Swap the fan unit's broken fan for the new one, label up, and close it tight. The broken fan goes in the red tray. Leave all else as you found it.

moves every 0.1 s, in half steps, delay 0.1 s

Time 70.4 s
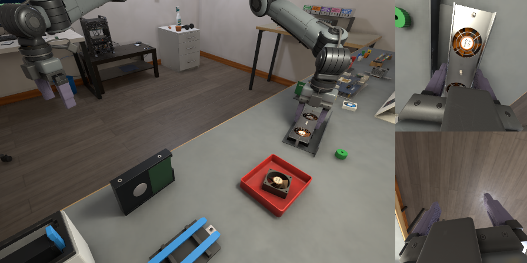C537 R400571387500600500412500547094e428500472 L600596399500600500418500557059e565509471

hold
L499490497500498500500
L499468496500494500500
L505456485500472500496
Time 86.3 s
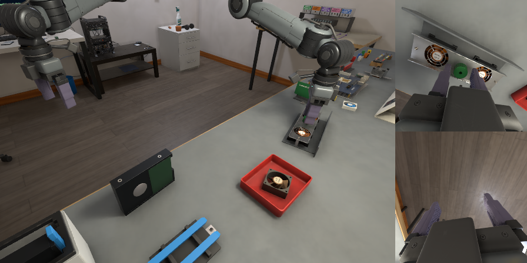C537 R400571387500600500412500547094e428501472 L600591399499600500477500403043e545512466

L500500500501390498500
L500500500500390500500
L500500500500388500500
L500500500501388498500
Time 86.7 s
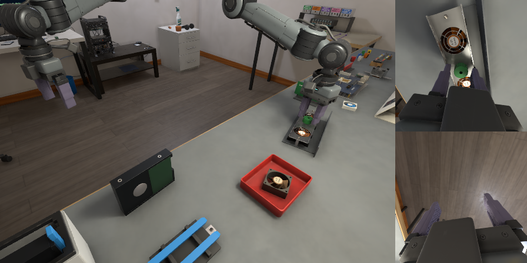C537 R400571387500600500412500547094e428501472 L600591399499600499558500419043e539512461

L502500501503388499500
L502500501502388501500
L503498499500388500500e487496460
L501500498500390500500
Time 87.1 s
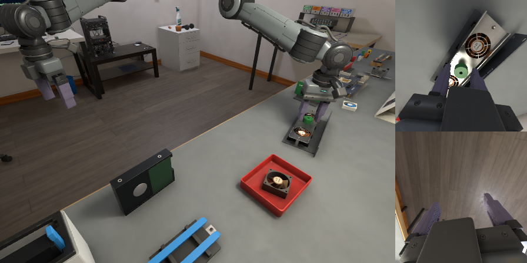C537 R400571387500600500412500547094e428501472 L600591399500600500600500492043e536511454

L499502502500388500500
L500502500500388500500e485490441
L500502500502392501500
L502502501503412499500
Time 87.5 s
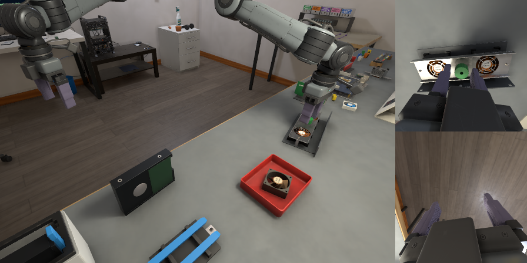C537 R400571387500600500412500547094e428500472 L600592399500600499571501570043e532509442

L501502498503436499472
L500502500502466501500
L500502500500490500500
hold
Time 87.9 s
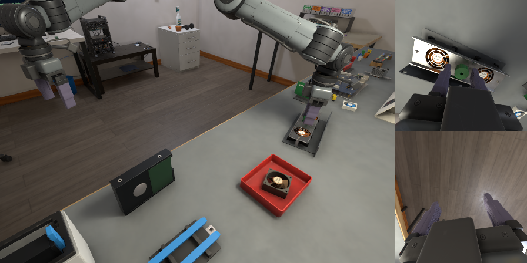C537 R400571387500600500412500547094e428500472 L600592399500600500537500593043e530507432

L500500500
hold
hold
L501498498500500500500
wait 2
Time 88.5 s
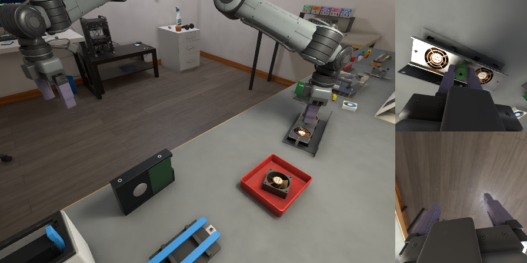C537 R400571387500600500412500547094e428500472 L600592399500600500537500593029e530507432

L501498498500534500500
L501500498500572500500e511516552
L501500498500596500500
L501500498500606500500
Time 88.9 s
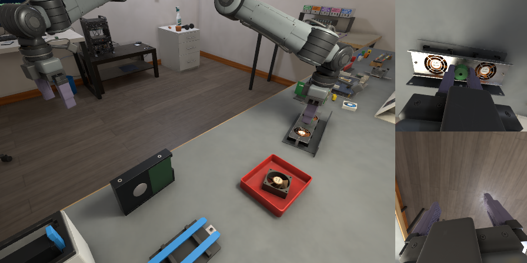C537 R400571387500600500412500547094e428500472 L600592399500600500568500574029e531508437

L501500498500612500500
L501500498500612500500
L501500498500612500500e518506556
L499500497500612500500
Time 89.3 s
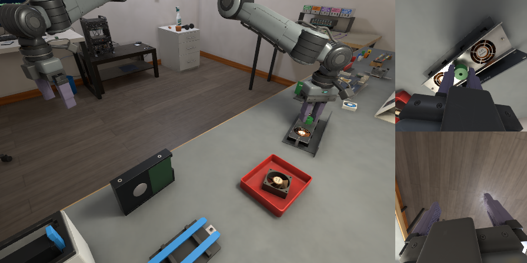C537 R400571387500600500412500547094e428500472 L600592399500600500600500498029e535511450

L499500497500612500500
L499500497500612500500
L499500497500612500500
L499500497500612500500
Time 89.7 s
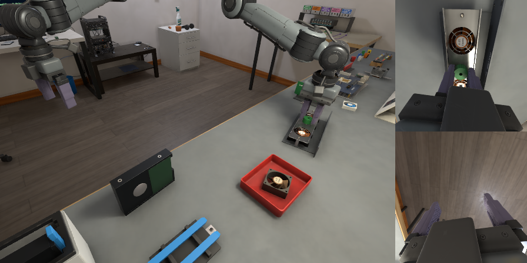C537 R400571387500600500412500547094e428500472 L600592399500600500563500422029e539511459

L499500497500612500500
L498500499500612500500
L498500499500612500500e535498523
L498500499500612500500
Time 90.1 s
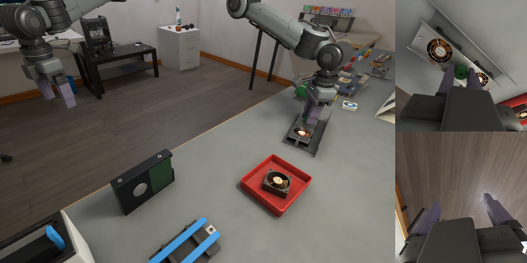C537 R400571387500600500412500547094e428500472 L600592399500600500482500402029e543512464

L498500499500612500500
L498500499498612499500
L500500500498612499500
L500500500500610500500
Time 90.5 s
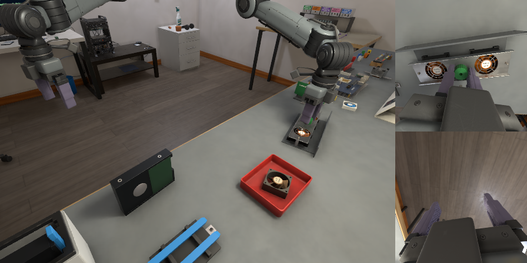C537 R400571387500600500412500547094e428500472 L600592399500600500414500450029e552511468

L500500500500610500500
L500500500500612500500
L500500500501612498500
L500500500501612498500
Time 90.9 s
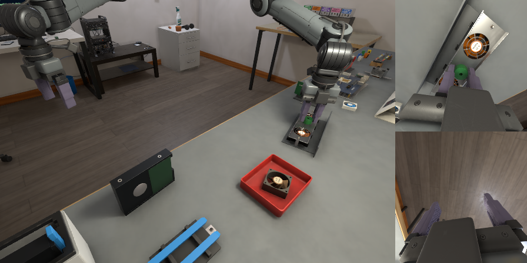C537 R400571387500600500412500547094e428500472 L600592399500600500405500533029e565509471

L502500501500612500500
L502500501500612500500
L502500501500610500500
L502500501500610500500
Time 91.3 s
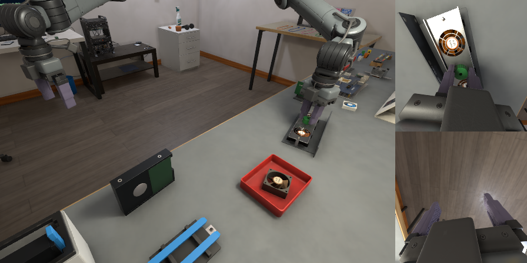C537 R400571387500600500412500547094e428500472 L600592399500600500463500593029e585503472

L502500501498612499500e571460488
L502500501498612499500
L502500501499612497500
L502500501499612497500e558456474
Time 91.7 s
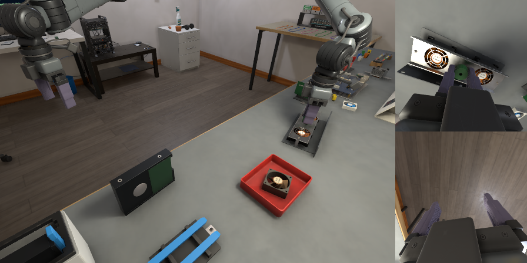C537 R400571387500600500412500547094e428500472 L600592399500600500547500588029e601494469

L502500501500610500500
L502500501500610500500
L502500501500612500500e544454459
L500500500500612500500
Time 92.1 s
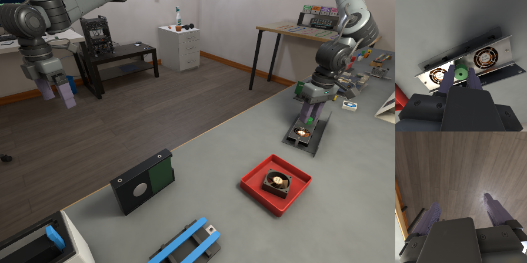C537 R400571387500600500412500547094e428501472 L600593399500600500597500523029e613483462

L500500500500612500500
L500500500500612500500e530456451
L500500500500612500500
L500500500500608500500e519460452
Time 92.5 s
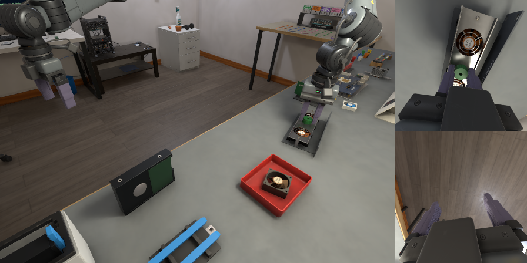C537 R400571387500600500412500547094e428501472 L600593399500600500581500441029e621473452

L500500500500590500500
L500500500500566500514
L500500500500536500500
hold
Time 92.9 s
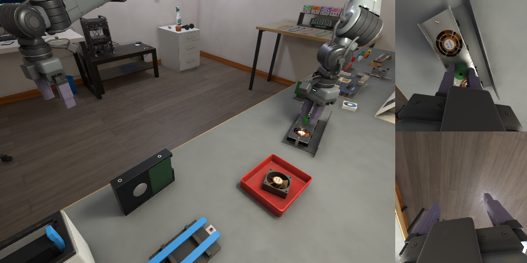C537 R400571387500600500412500547094e428501472 L600593399500600500532500405029e624466443

hold
L499498496498498499500
hold
hold
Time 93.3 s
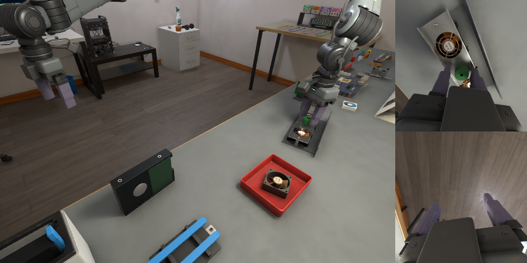C537 R400571387500600500412500547094e428501472 L600593399500600500531500405043e624466442

hold
L499498497500466500500e496512520
L499494497500428500500
L499496502500406500500
L500500500500394500500e482540551
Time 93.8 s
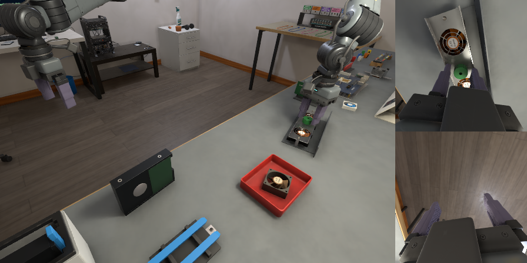C537 R400571387500600500412500547094e428500472 L600592399500600500555500416043e624468445

L500502500500388500500
L497500501500388500500e469546553
L500500500500388500500
L500502500500388500500
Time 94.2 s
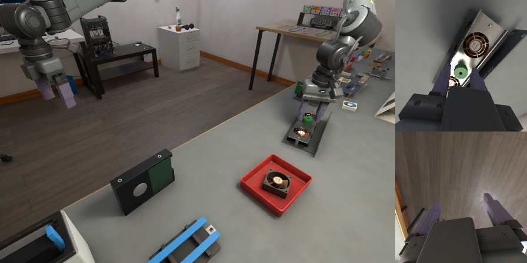C537 R400571387500600500412500547094e428500472 L600592399500600500599500484043e619477457

L501500498501388498500e454548540
L499500497501388498500
L497502501500388500500
L500500500500388500500e442546532
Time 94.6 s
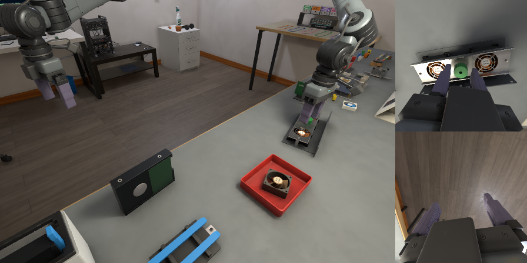C537 R400571387500600500412500547094e428500472 L600592399500600500576500565043e609487465

L502500501500388500500
L500500500500388500500
L500500500501388498500e428544515
L501500498501388498500
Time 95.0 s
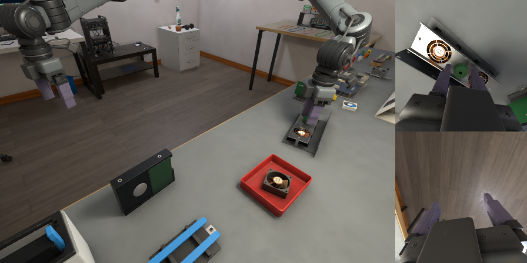C537 R400571387500600500412500547094e428500472 L600592399500600500501500600043e596497471

L498502499500388500500
L501500498500388500500e418534500
L500500500500388500500
L498500499500388500500
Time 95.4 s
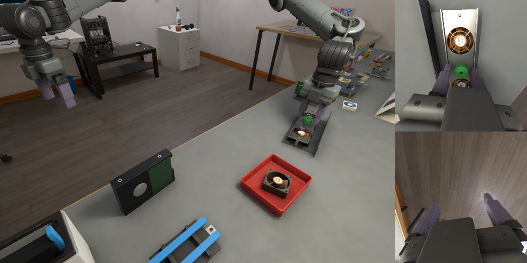C537 R400571387500600500412500547094e428500472 L600592399500600500424500565043e578506472

L500500500501388498500
L501500498501388498500
L501500498500390500500
L500500500500390500500
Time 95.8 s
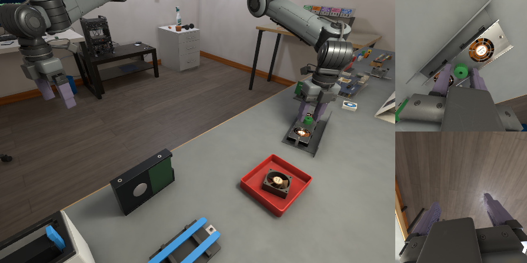C537 R400571387500600500412500547094e428500472 L600592399500600500401500485043e561510470

L502500501501388498500
L502498501501388498500
L500498500500390500500
L501500498500390500500
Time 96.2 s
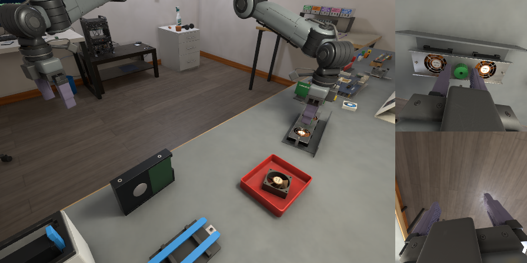C537 R400571387500600500412500547094e428500472 L600592399500600500447500415043e549511467

L501500498501388498500
L500500500501388498500
L500500500501388498500
L502500501500390500500
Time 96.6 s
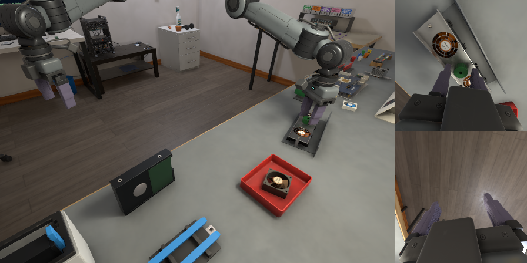C537 R400571387500600500412500547094e428500472 L600592399500600500530500405043e542511464

L500500500500390500500
L500500500500388500500
L502500501502388501500e490498472
L503500499503388499500
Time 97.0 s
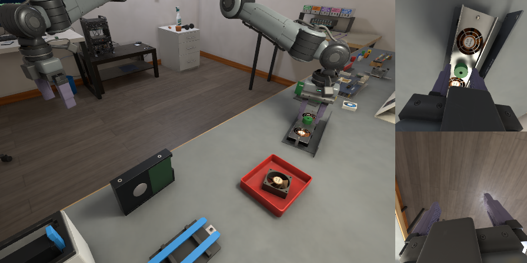C537 R400571387500600500412500547094e428500472 L600592399500600499592500460043e537511457

L503500499503388499500
L498500499500388500500
L500502500500388500500
L500504500500394500500e484488438
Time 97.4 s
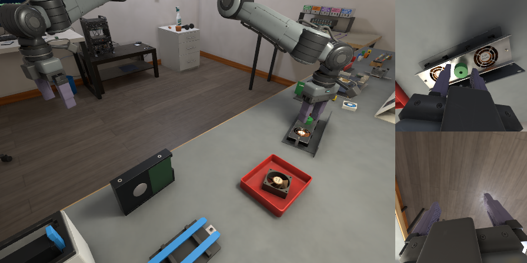C537 R400571387500600500412500547094e428500472 L600592399500600500590500544043e534510447

L500502500502412501500
L501502503502434501473
L500502500501464498500
hold
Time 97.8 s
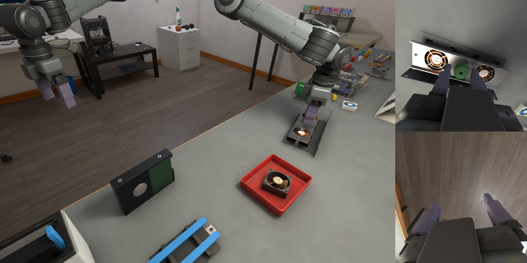C537 R400571387500600500412500547094e428500472 L600592399500600500542501591043e531508435

hold
L502500501
hold
hold
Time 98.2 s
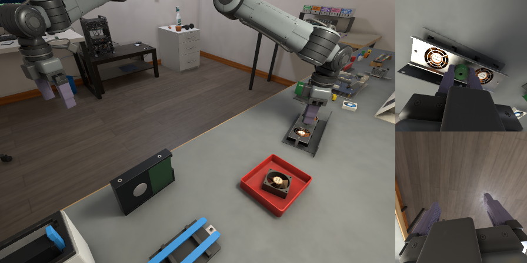C537 R400571387500600500412500547094e428500472 L600593399501600500537500593029e530507434

hold
L503500499500536500500
L503500499500574500500
L503500499500598500500e520516563
L503502499500610500500
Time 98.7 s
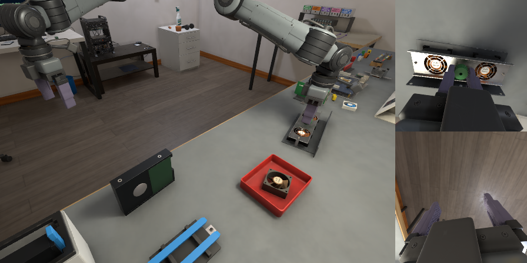C537 R400571387500600500412500547094e428500472 L600593399500600500568500573029e531508439

L503502499500616500500
L501502498500618500500
L501502498500618500500
L501502498500616500500
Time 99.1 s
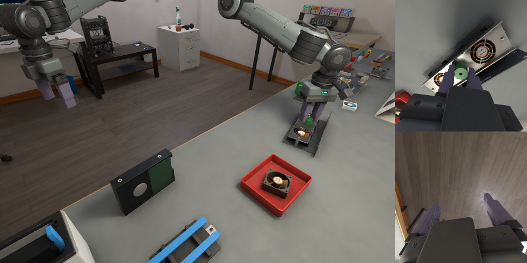C537 R400571387500600500412500547094e428500472 L600593399500600500600500496029e535511452

L501502498500616500500
L501502498501618498500e525502541
L501502498501618498500
L501502498500616500500
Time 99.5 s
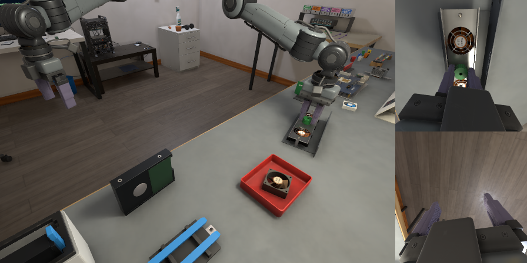C537 R400571387500600500412500547094e428500472 L600593399500600500560500420029e539511461

L501502498500618500500
L501502498500618500500
L500502500498618499500e540498521
L500502500498616499500
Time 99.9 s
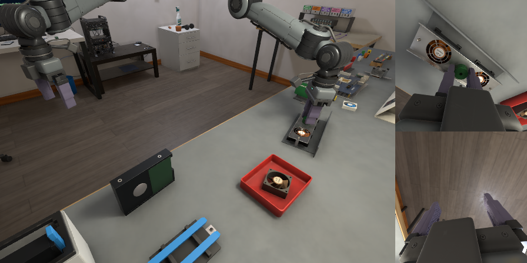C537 R400571387500600500412500547094e428500472 L600593399500600500477500403029e545512465

L500502500500616500500
L500502500501618498500
L500502500498618499500
L500502500500616500500
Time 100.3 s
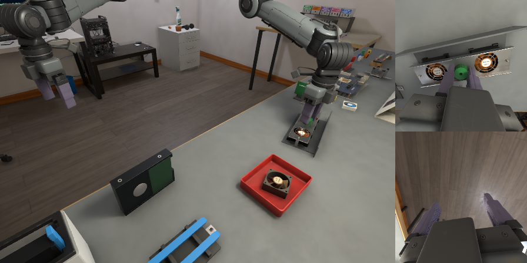C537 R400571387500600500412500547094e428500472 L600593399500600500410500456029e555511469

L500502500501618498500
L500502500500618500500
L500502500500616500500
L500502500501616498500
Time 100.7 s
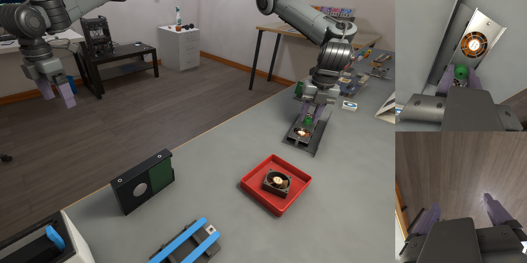C537 R400571387500600500412500547094e428500472 L600593399500600500409499541029e571508471

L502502501498618499500
L502502501498618499500
L502502501501616498500e578460491
L502502501501616498500
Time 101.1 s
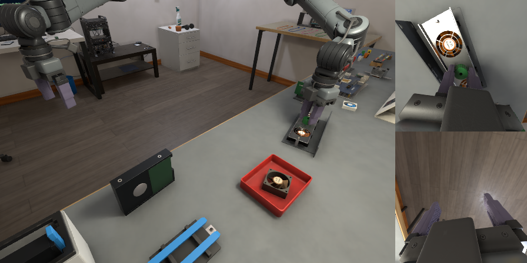C537 R400571387500600500412500547094e428500472 L600593399499600500474500596029e590500471

L502504501500616500500
L502504501500616500500e562454475
L502504501498618499500
L502504501498618499500
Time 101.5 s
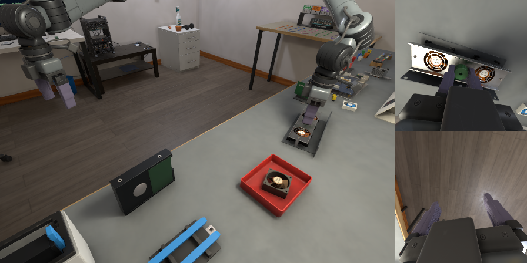C537 R400571387500600500412500547094e428500472 L600593399499600500557500582029e605490467

L502504501499616497500e548454460
L502504501501616498500
L502504501501616498500e538454453
L502504501500614500500
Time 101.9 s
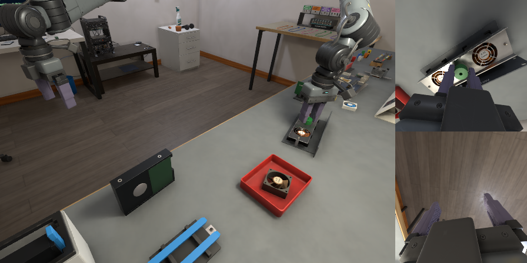C537 R400571387500600500412500547094e428500472 L600593399500600500600500508029e616480458

L502504501500606500500
L502504501501596498500e517466457
L502502501501586498500
L502502501500576500500
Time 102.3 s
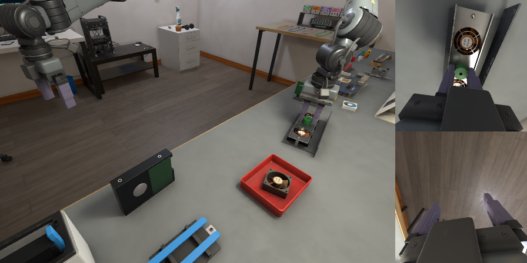C537 R400571387500600500412500547094e428500472 L600593399500600500578500437029e622471448

L502502501500562500500
L502502501500550500500e504488480
L502502501500530500500
hold
